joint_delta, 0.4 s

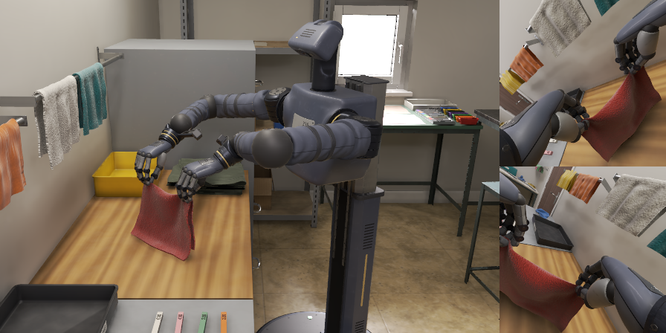R joints 71 62 -76 119 47 -43 47, 562 -166 181, 28 21 -94, 85 39 34, 0, tips 18 44 122, 23 58 126, 4 54 124, -13 50 122, -27 53 109. L joints 97 19 -105 125 32 -93 113, 493 -5 180, 35 -6 -94, -94 -2 -35, 0, tips 16 -44 122, 22 -58 125, 4 -57 124, -13 -53 121, -28 -55 110. Torso joints 670. Base. Camera 883 1256 731, -40 -85 -33, -91 42 1

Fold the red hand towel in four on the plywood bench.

R510523483435603630355500t501522489i498483493m501494497r500500500l500499500 L489419500465482404556501t503477488i498518493m500507497r500501500l500500500 T503 B500500500
